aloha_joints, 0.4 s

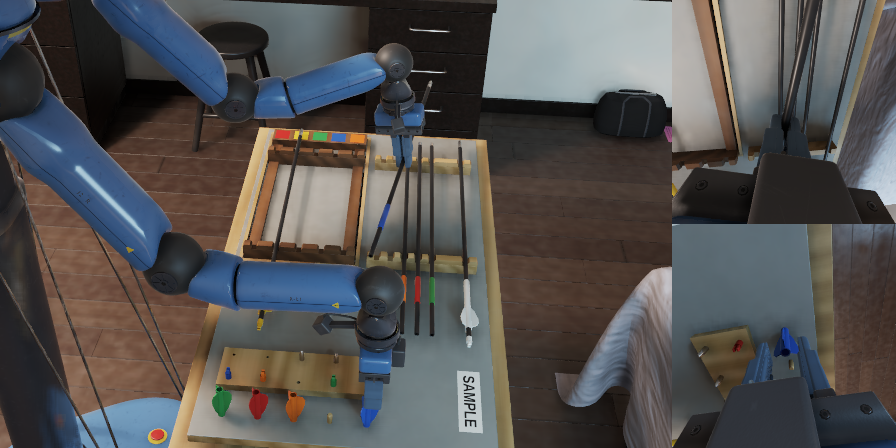R joints 5 31 65 0 -96 -5, 615 -263 99, 0 0 -100, 1 -100 0, 32. L joints 12 33 74 3 -100 70, 645 323 175, 15 -3 -99, 98 -16 15, 8. Torso joints 793. Base. Camera 626 -1285 1229, -6 79 -61, 100 9 1
[0.210, 0.581, 1.297, 0.056, -1.738, 1.216, 0.08, 0.087, 0.539, 1.141, -0.002, -1.681, -0.093, 0.34, 0.793, 0.000, 0.000, 0.000]

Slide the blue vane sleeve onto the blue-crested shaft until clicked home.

[0.210, 0.581, 1.299, 0.055, -1.738, 1.216, 0.00, 0.086, 0.546, 1.038, -0.001, -1.585, -0.091, 0.34, 0.794, 0.000, 0.000, 0.000]
